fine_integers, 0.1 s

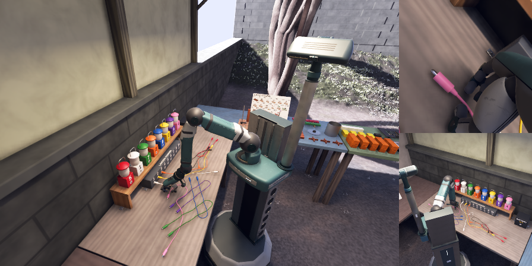R 447 -279 760, 0 0 -100, 79 -61 0, 11, tips 18 29 106, 18 65 108, 6 44 74. Base. Camera 815 560 1752, -51 -70 -51, -82 58 2
44657,-27883,76006,-28184,-13849,-2,1070,1761,2878,10612,1782,6538,10772,630,4358,7400,0,0,0

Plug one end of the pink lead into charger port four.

45246,-26976,76598,-28000,-14217,-2,1075,1769,2852,10613,1778,6537,10764,629,4392,7478,16,0,4
